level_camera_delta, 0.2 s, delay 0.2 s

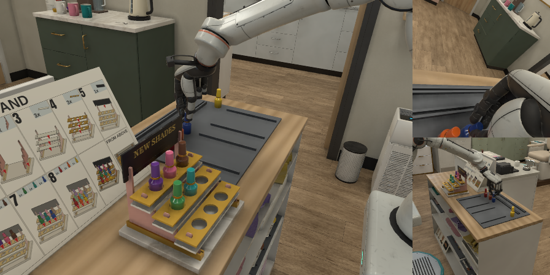R -43 428 927, 0 100 0, -40 0 92, 9, tips 21 49 177, 34 78 178, 9 80 178, -14 57 94, -30 55 84. Base. Camera 509, 2 49 87, 100 -4 0

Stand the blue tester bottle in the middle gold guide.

R500500500500500500491t501510497i499497499m499498498r500500496l501501496 B500500500
